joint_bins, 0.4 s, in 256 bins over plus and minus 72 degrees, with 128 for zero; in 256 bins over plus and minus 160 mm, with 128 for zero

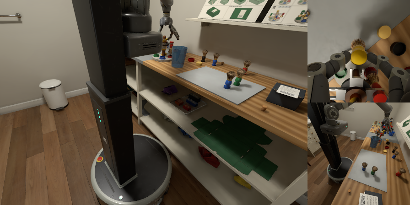R joints -48 58 -24 63 10 60 53, 682 449 1014, 18 12 -98, 68 -73 3, 32, tips 0 -28 176, 30 116 164, 0 27 178, -30 116 164. Torso joints 864. Base. Camera -310 -583 1226, 54 64 -55, 78 -63 3

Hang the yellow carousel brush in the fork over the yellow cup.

127 126 128 132 129 125 128 30 128 128 128 128 128 128 128 128 128 128 128 128 128 128 128 128
